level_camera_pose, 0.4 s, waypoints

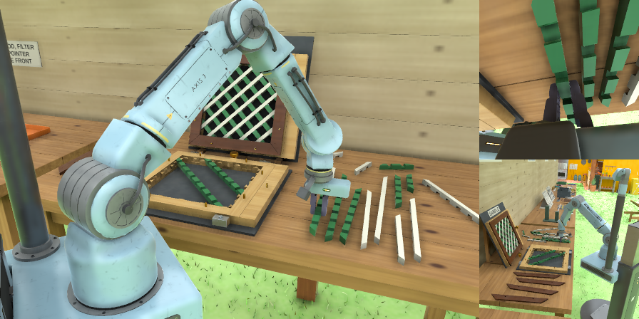R 195 488 872, 0 100 0, 94 0 -33, 15. Base. Camera 524, 0 37 93, 100 0 0
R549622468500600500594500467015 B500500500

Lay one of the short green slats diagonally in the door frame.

R527613476500600501599500483000
